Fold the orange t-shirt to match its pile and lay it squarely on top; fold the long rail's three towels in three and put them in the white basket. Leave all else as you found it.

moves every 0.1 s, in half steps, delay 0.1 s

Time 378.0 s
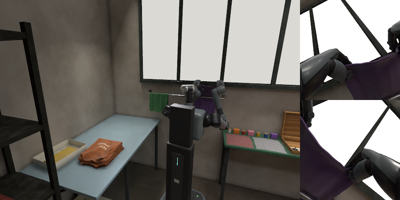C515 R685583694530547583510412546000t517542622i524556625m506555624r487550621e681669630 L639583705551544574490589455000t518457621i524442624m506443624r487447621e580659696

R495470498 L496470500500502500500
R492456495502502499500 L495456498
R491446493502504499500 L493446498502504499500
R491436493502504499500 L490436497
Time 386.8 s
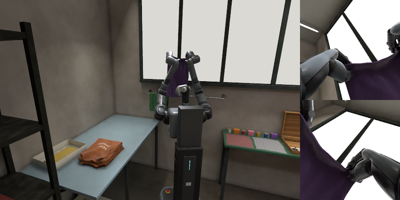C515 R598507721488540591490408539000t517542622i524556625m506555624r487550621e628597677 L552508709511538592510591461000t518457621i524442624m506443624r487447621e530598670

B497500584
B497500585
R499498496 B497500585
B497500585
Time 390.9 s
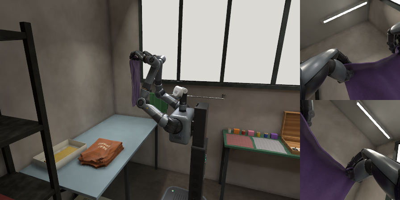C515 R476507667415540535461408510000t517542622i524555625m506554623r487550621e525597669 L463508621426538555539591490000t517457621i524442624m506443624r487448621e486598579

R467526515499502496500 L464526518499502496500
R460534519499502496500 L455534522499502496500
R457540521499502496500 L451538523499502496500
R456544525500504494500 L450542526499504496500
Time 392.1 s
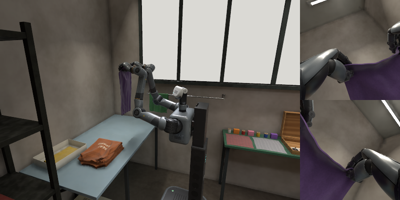C515 R450535681422549538453413516000t517542622i524555625m506554623r487550621e520618675 L435535636433547558547587484000t517457621i524442624m506443624r487448621e478620580

R462558523500504494500 L460556524498502494500
R464558522498502494500 L462556523498502494500
R466558524497500493500 L464558524498502494500
R469560525497500493500 L466560524497502493500
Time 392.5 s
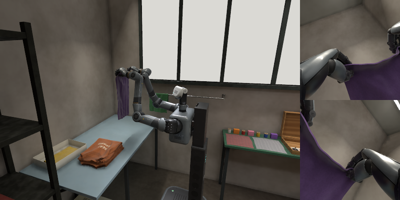C515 R442547686425553539450415517000t517542622i524555625m506554623r487550621e520626677 L426548641436550558550585483000t517457621i524442624m506443624r487448621e476629580

R469560525497500493500 L466560524497500493500e493530488
R470560522497500493500 L467560526497500493500e489528476
R469562520497500493500 L467562521499500492500e491528482
R469564520497500493500 L470562522498500490500
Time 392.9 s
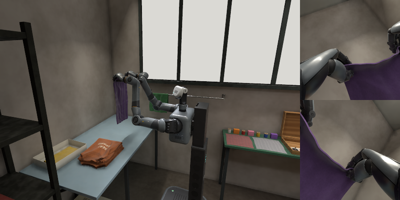C515 R435561692428558538445419519000t517542622i524555625m506554623r487550621e520634679 L418562647439555557555581480000t517457621i524442624m506443624r487448621e475636578

R473564523497500493500 L472562521497500493500
R475564525497500493500 L475564525497500493500
R476566522497500493500 L475566525497500493500e502530493
R476566520499500492500 L476566520497500493500e497526486
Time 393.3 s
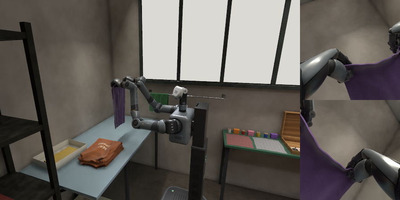C515 R428575697431563537441422521000t517542622i524555625m506554623r487550621e521641680 L412576652443559557560577479000t517457621i524442624m506443624r487448621e475643577

R477564519499500492500 L477564517497500493500e495522482
R479566519497500493500 L477566519497500493500e500524489
R481560518498500494500 L481560518498500494500
R486554518498500494500 L487554518498500494500
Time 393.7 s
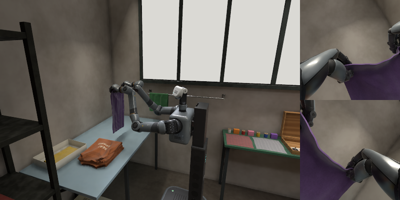C515 R423590701435567536436426522000t517542622i524555625m506554623r487550621e523648680 L407591656446564555564573478000t517457621i524442624m506443624r487448621e475648574

R491542514498500494500 L491544514
R493532509 L493532509499500496500
R495518504 L497516503
L500502500
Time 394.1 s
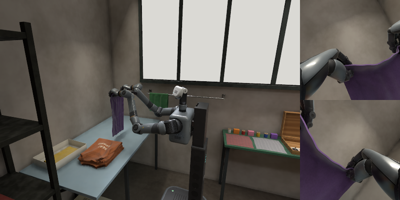C515 R420600705438570535433429523000t517542622i524555625m506554623r487550621e524652681 L404601660448566554567571477000t517457621i524442624m506443624r487448621e476653575

R502498499
hold
hold
hold
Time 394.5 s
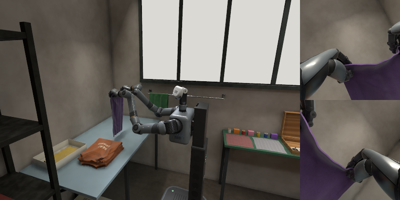C515 R420601705438570535433429523000t517542622i524555625m506554623r487550621e524653681 L404602660449567554567571476000t517457621i524442624m506443624r487448621e476653575

hold
R501498497 L499498498
hold
hold
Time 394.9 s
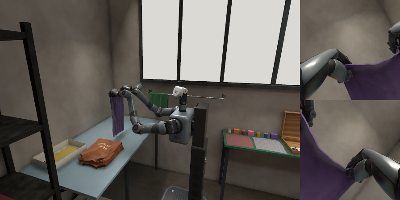C515 R420601705438570535433429523000t517542622i524555625m506554623r487550621e524653681 L404602660449567554567571476000t517457621i524442624m506443624r487448621e476653575

hold
hold
hold
hold
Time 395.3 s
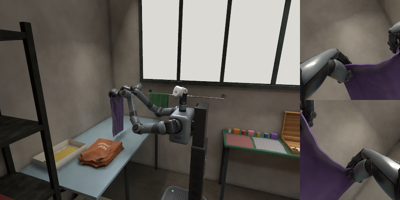C515 R420601704438570535433429523000t517542622i524555625m506554623r487550621e524653681 L404602660449567554567571477000t517457621i524442624m506443624r487448621e476653575

hold
hold
hold
hold
hold
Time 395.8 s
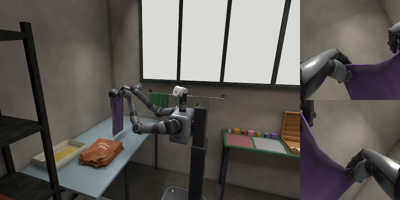C515 R420601704438570535433429523000t517542622i524555625m506554623r487550621e524653681 L404602660449567554567571477000t517457621i524442624m506443624r487448621e476653575

hold
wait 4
R502508499499500498500 L504508499
R506520498499500496500 L507520497501500497500
R509530496498500494500 L511530496500500494500
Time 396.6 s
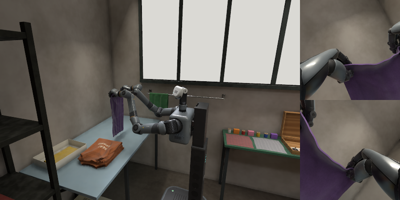C515 R420602704438570535433430523000t517542622i524555625m506554623r487550621e524653681 L404602659449567554567571477000t517457621i524442624m506443624r487448621e476653574

R514534497498500494500 L515536494498502494500
R519540495498500494500 L519540495498502494500e500528478
R524542491498500494500 L523542493498500494500e500528477
R526542490497500493500 L524544491497500493500e504530481
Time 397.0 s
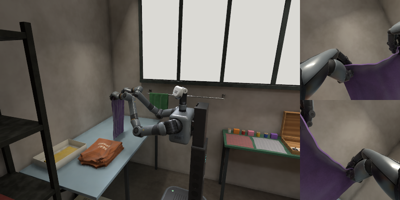C515 R423609704441573534430433524000t517542622i524555625m506554623r487550621e527659681 L408610658452569554569568476000t517457621i524442624m506443624r487448621e477659572

R528540489497500493500e520528507 L528542489497500493500e503528480
R530538489497500493500 L531540490497500493500e505528481
R532538490497500493500 L532538490497500493500e508528486
R532538490497500493500 L532538490497500493500
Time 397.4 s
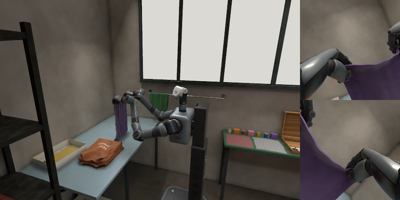C515 R429619701445577532427437526000t517542622i524555625m506554623r487550621e531666682 L414620656455572553573564475000t517457621i524442624m506443624r487448621e478666567

R532538490497500493500 L532538488497500493500
R534538487496500491500 L532538488496500491500
R534536487496500489500 L532536488496500491500
R532534488496500489500 L534536489496500489500
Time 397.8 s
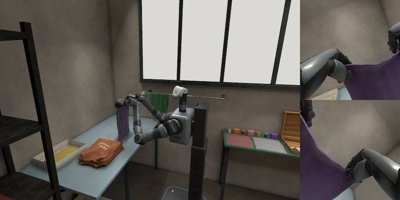C515 R437628699449580531424441527000t517542622i524555625m506554623r487550621e536673682 L421628653459576551576559474000t517457621i524442624m506443624r487448621e481673565

R532536490496500489500 L534538489495500487500
R534536489495500487500 L534536489495500487500
R534534487495500487500 L534536489496500489500
R534534487498500488500 L534536487496500489500e505514481
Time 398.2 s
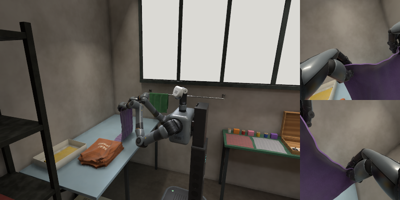C515 R445636696456585528419449529000t517542622i524555625m506554623r487550621e540678682 L429637651466580549581551472000t517457621i524442624m506443624r487448621e484678564

R535536486498500488500 L534534487496500489500e502512478
R535534486496500489500 L534534487496502491500
R534534489496500491500 L534534489496502491500
R534534489496500491500 L537536490496500491500e509516484
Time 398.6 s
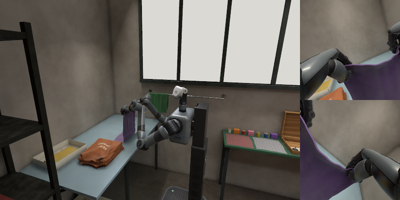C515 R452644693463589526415457530000t517542622i524555625m506554623r487550621e544683681 L437645648473584547585544471000t517457621i524442624m506443624r487448621e486682560

R536534488496500491500 L536536488495500491500e507514480
R535534486496500491500 L534534487496500491500
R534534487496500491500 L534534487496500491500
R532532490496500491500 L532532488496500491500
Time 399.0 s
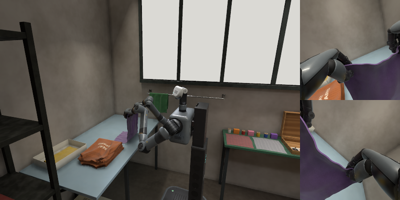C515 R460652690469592523412463531000t517542622i524555625m506554623r487550621e549688679 L445653645478587545588537469000t517457621i524442624m506443624r487448621e489687556

R529528491497500493500 L529528491497500493500
R523520493498500494500 L523522493498500494500
R518516495 L517516494499500496500
R509508496 L509510496
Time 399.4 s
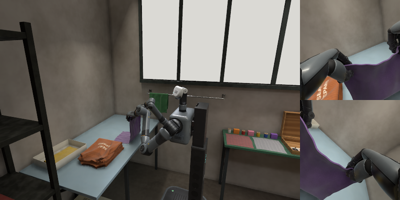C515 R467658688474594522411468531000t517542622i524555625m506554623r487550621e554692678 L451659643483589543589532469000t517457621i524442624m506443624r487448621e493691554

R502502499499500498500
hold
R500500500
hold
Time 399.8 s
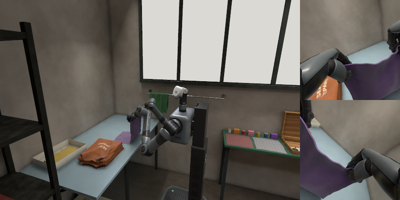C515 R468659688475595521410469532000t517542622i524555625m506554623r487550621e555693678 L453660643484589543590531469000t517457621i524442624m506443624r487448621e494692554

hold
hold
hold
hold
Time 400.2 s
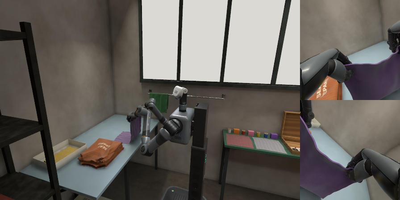C515 R468660688475595521410469532000t517542622i524555625m506554623r487550621e555693678 L453660643484589543590531469000t517457621i524442624m506443624r487448621e494692554

hold
hold
hold
R507502497500500496500 L506502498499500496500
R515504494499500492500 L513504495497500493500
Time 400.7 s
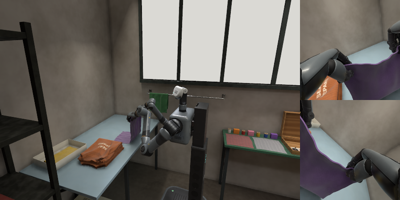C515 R468660688476595521410470532000t517542622i524555625m506554623r487550621e555693678 L453660642484589542590531469000t517457621i524442624m506443624r487448621e494692554

R520506490496500491500 L522506491496500489500
R525508488495500487500 L527510487495500487500
R531512486495500482500 L529510487494500485500e494496496
R535510485495500482500 L533510485494500483500e483490489
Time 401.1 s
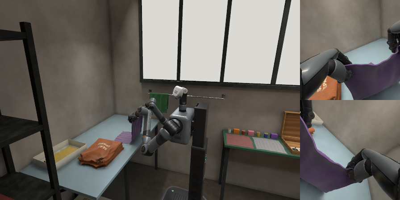C515 R473661686482597519408477532000t517542622i524555625m506554623r487550621e555693678 L457662641491591540592523468000t517457621i524442624m506443624r487448621e495692555

R535510485494500483500e501496508 L533510485493500481500t502487495e492494497
R535508485493500481500e523472555 L535510485493502481500e503500507
R535508486493500481500e546440602 L535508486493502481500e500496504
R538510488493500481500e551428605 L537508486492500479500e491492499
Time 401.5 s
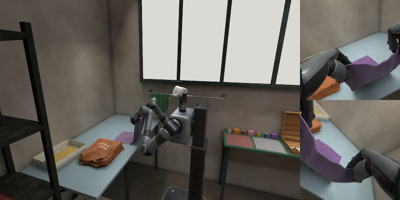C515 R480664682495599515406491533000t517542622i524556625m506554623r487550621e556690683 L465665637503593536594509467000t517457621i524442624m506443624r487448621e493691554

R537508486492500479500e542428582 L535508485492500479500e491492499
R536506482492500479500e533432563 L534506483493500481500e474480482
R536506482492500479500e529438549 L534506483492500479500e452460458
R535504485492500479500e523444538 L534506483492500479500e450454453
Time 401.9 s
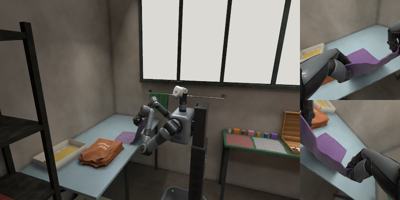C515 R489666679510599510406506533000t517542622i524556625m506554623r487550621e566675701 L473666634517594531594494467000t517457621i524442624m506443624r487448621e490689552

R533504485493500481500e520450529 L532504483493500481500e462462463
R529504487494500483500e515458522 L529504487494500483500e475470473
R524502491492500486500e510468515 L524502489494500485500e482478481
R517500494494500490500e508478510 L517502494496502489500e487484488
